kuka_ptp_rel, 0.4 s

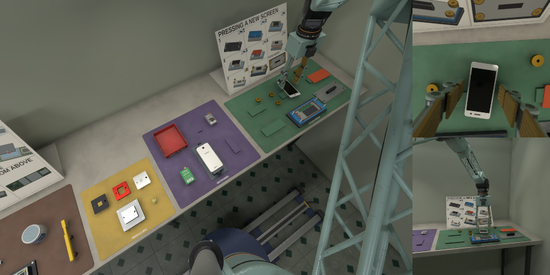R joints -38 58 74 -7 53 -31, 779 542 44, -1 -13 -99, 96 -28 2, 74. Torso joints 155. Base. Camera 19 260 742, 28 36 -89, 79 -61 0

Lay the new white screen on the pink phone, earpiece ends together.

PTP_REL {A1 0.03, A2 0.16, A3 0.05, A4 -0.03, A5 -0.23, A6 0.01}
